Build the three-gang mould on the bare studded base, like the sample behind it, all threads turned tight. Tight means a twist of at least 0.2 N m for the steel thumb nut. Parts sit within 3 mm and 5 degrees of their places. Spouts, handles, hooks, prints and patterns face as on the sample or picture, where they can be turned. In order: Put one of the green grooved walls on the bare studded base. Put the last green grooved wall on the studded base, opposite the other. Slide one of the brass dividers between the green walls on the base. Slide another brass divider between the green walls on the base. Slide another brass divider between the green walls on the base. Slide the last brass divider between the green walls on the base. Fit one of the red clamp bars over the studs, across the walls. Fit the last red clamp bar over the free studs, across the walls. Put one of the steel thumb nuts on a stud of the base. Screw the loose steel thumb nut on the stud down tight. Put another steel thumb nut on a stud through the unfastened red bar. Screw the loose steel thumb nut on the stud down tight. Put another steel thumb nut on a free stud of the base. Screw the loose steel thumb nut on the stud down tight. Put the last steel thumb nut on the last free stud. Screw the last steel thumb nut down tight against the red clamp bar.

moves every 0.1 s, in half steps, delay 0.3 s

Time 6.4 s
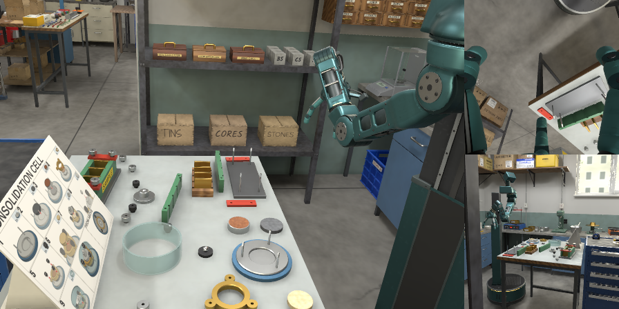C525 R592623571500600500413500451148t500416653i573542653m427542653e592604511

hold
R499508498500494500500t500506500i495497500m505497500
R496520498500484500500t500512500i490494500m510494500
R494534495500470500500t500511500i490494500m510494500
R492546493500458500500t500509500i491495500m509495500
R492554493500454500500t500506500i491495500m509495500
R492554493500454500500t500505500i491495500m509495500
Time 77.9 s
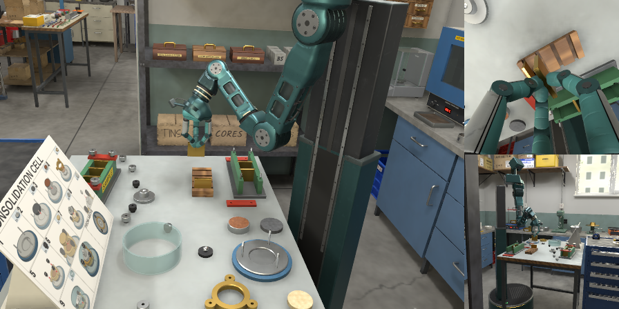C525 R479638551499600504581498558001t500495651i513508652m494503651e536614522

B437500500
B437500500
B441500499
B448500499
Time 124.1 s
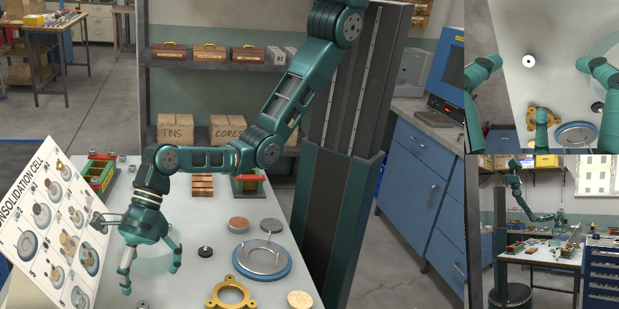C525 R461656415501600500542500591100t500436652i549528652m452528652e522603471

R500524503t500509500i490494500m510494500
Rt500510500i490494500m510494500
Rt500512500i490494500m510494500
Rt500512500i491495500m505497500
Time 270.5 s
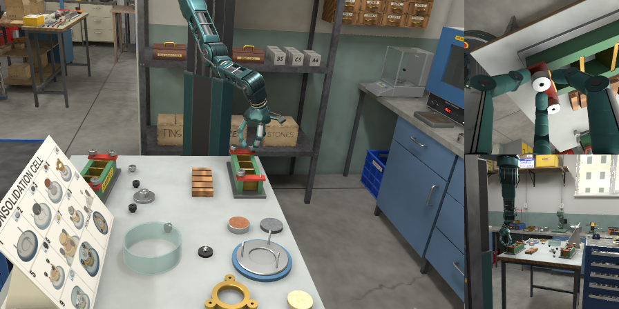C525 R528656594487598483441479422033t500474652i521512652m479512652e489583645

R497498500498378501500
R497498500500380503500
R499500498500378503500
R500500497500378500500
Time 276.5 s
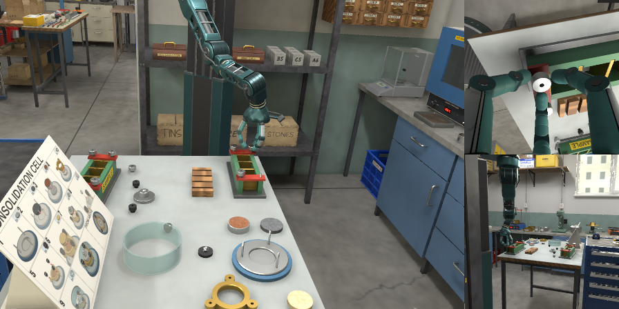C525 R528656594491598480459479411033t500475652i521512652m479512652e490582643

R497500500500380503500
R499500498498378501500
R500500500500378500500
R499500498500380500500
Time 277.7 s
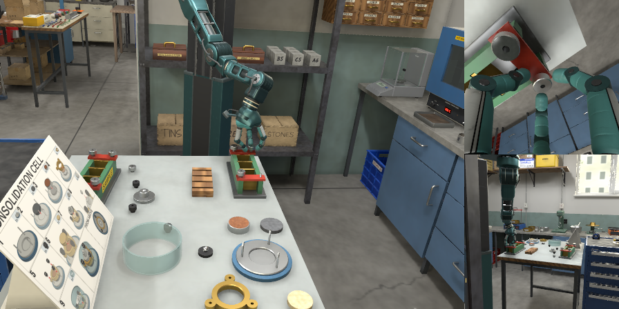C525 R528656594517598513577479560036t500474653i522513652m477513652e492584648

R502500499499388498500
R502500499497428500500t500505500i496498500m504498500
Rt500502500i499500500m501500500
R498500501500496500500t500507497i492496496m508495496
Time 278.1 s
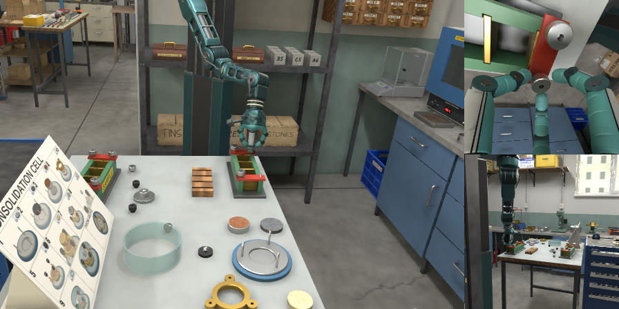C525 R528656594500598521502479598032t500477653i521512652m479512652e489589651

Rt500513494i485492492m515491492
Rt500508496i492495496m509495496
R498498501500508500500t500510495i490494495m511493494
R497498502502550499500t500511495i488493494m513492493
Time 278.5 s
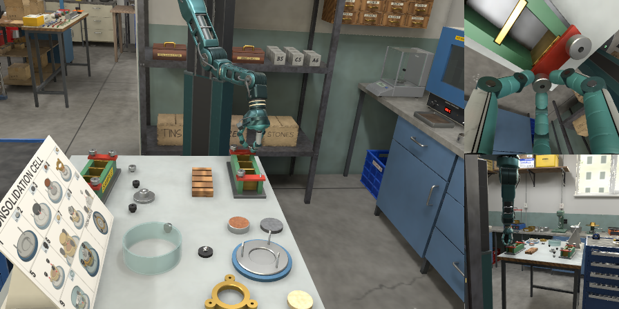C525 R528656593494598519471480594024t500480653i517510652m481511652e487590652

R494498502502594499500t500512494i487493493m514492492
R494498502501618502500t500513493i486492492m516491491
R497498502501622502500t500515492i484490490m518489489
R497498502500622500500t500517491i481489488m521487487
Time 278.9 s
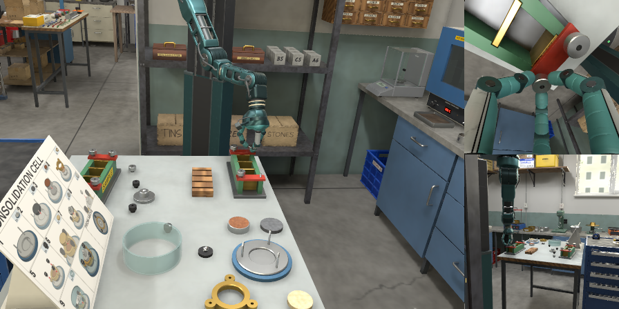C525 R528656594497598520485480597022t500481652i516509651m483510652e488590652

R497498502500620500500t500519490i478487486m524486485
R498498504500620500500t500520490i477486485m525485484
R500498503500620500500t500520489m525485483
R500498503502620499500
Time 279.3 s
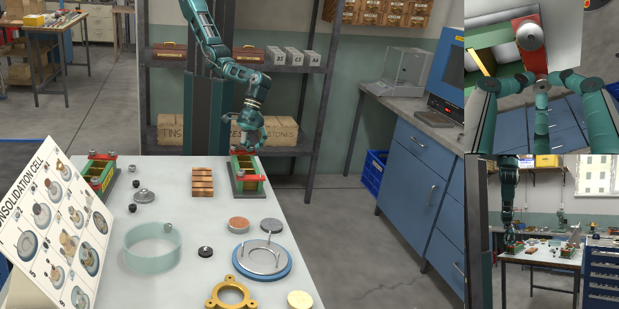C525 R528656594514598516564479574021t500482651i516509651m483510651e491586650

R500498503502620499500m524485484
R501498502502622499500t500519490
R500498500502622499500
R500498500502622499500
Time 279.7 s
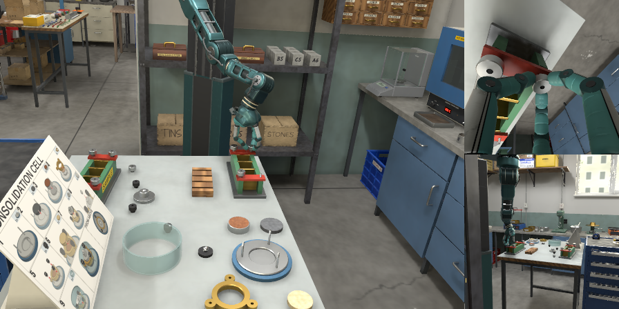C525 R528656594521598499598479498020t500482651i516509651m483510651e494581646

R502498499502622499500
R502498499499622498500
R500496497499622498500
R500498497500622497500
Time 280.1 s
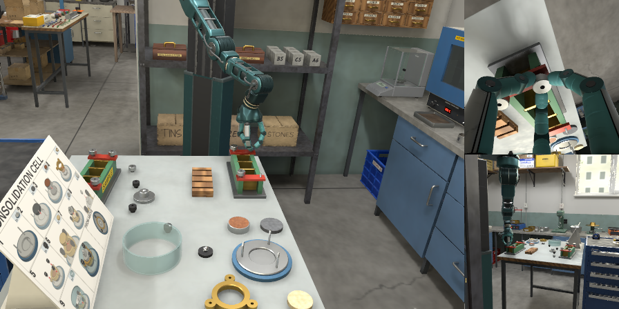C525 R528656594513598483561479423020t500482651i516509651m483510651e494577642

R499498496500622497500
R499498496499622498500
R499498496499622498500
R498498497499622498500
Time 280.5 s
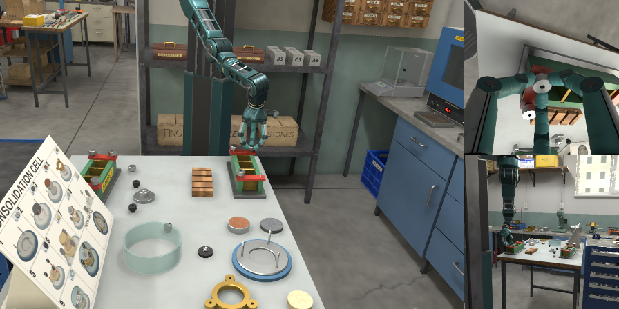C525 R528656594495598480479479404020t500482651i516509651m483510651e491579642

R496498495497624500500m523486485
R496498495497624500500
R495498496497624500500
R495498496497624500500
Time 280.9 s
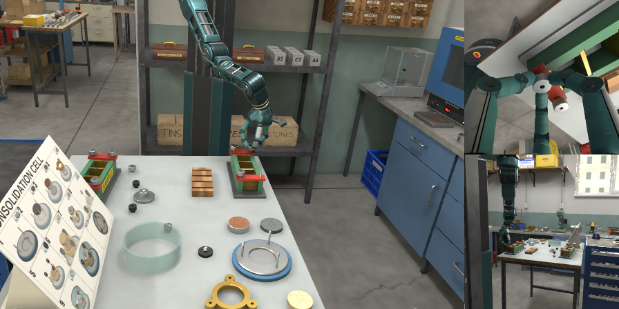C525 R529656594481598491413479454021t500482651i516509651m483510651e488585646

R495500496497616500500t500514493i482489489m517490490
R495500496497574500500t500505498i494496497m506496497
R494500499496530501500t500499500i499500500m499500500
Rt500499500i501501500m499501500
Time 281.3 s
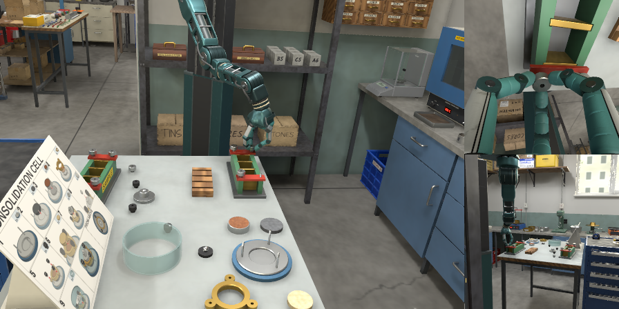C525 R529656594481598510410479538020t500482651i516509651m484509651e486589650

R497502500498502501500t500499500i502501500m499501500
Rt500499500i502501500m498501500
Rt500497500i503502500m497502500
R499500498500502500500t500498499m498501500
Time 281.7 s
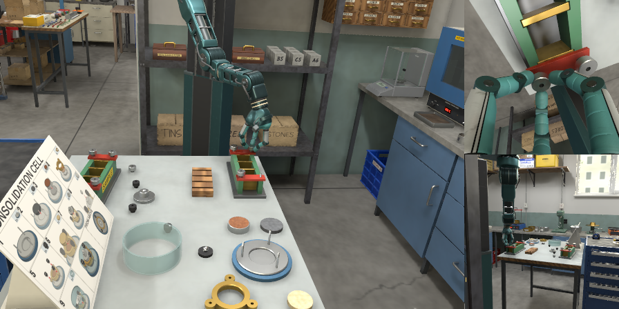C525 R528656594485598514428480566024t500479652i517510652m482510652e486590651

R500498500500494500500
R501498502500456500500t500498500i502501500m499501500
R501500502498414501500t500498501
R501500502498392501500t500498501i502501501m498501501
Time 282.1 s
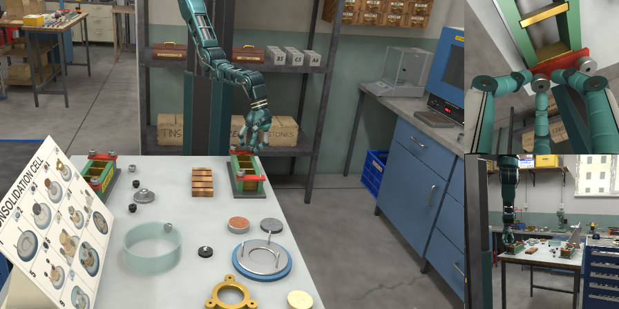C525 R528656594485598514428479567030t500477652i520512652m480512652e486590651

R501500502500386500500
R500498503502386499500
R500500503500386500500t500502500i498499500m502499500
R498500501500386500500t500504500i495497500m504498500
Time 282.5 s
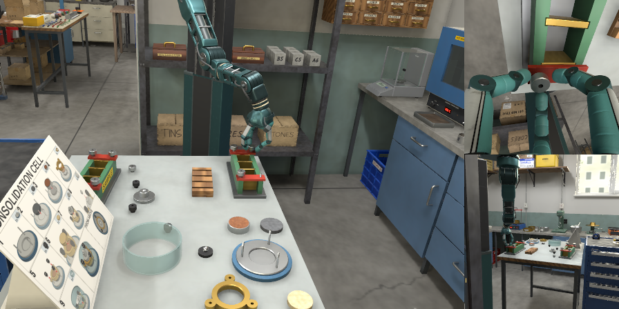C525 R528656594479598504405479523034t500475652i522513652m479512652e486589650

R498500501500394500500t500504500m504497500
R500498500502434499500t500504500i495497500m504498500
R500498500502482499500t500501500i499499499m501499499
R499500498500528500500t500507497i491495495m509495495
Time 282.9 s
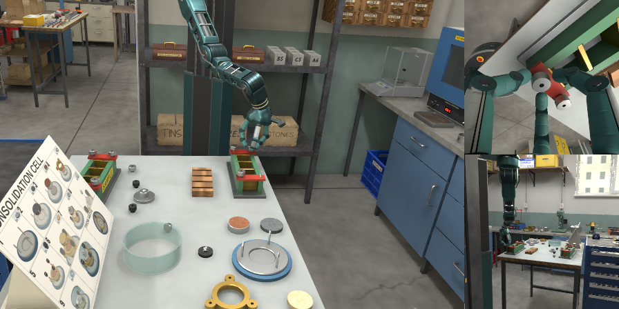C525 R528656594483598488420479444032t500476652i521512653m479512652e488585646

R500500497500558500500t500513494i483490490m516491491
R502498499500572500500t500511495i486492493m513492494
R500498497500576500500t500514493i483490490m516490491
R500498497500576500500t500517492i480488488m520488488
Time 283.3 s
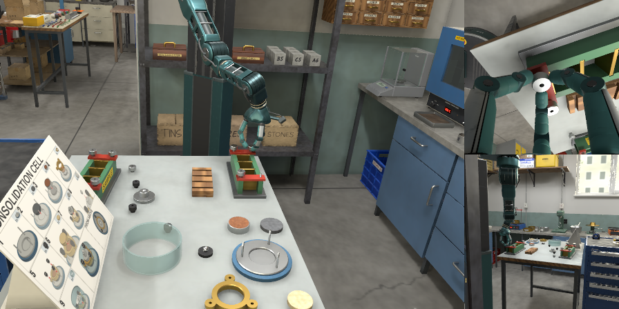C525 R528656594486598485433479429024t500478652i517510652m483510651e489583645

R500498497499576498500t500519490i477486485m522487485
R500500497497574500500t500521488i475485483m525485482
R499500498498574501500t500522488i473484481m528484480
R499498498500576500500
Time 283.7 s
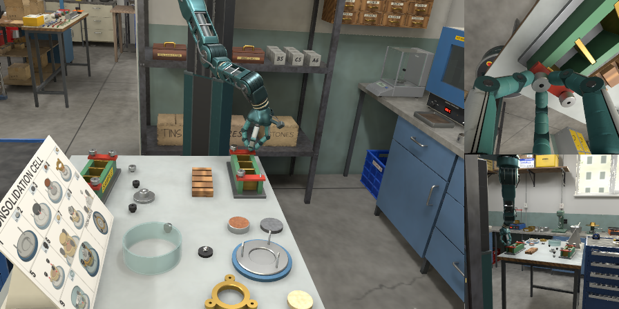C525 R528656594480598495406479473021t500480651i516509651m484509651e487586647

R498500501502574499500t500523487m531482477
R500500500500554500500
R500500500498536501500m530482477
R498500501498528501500
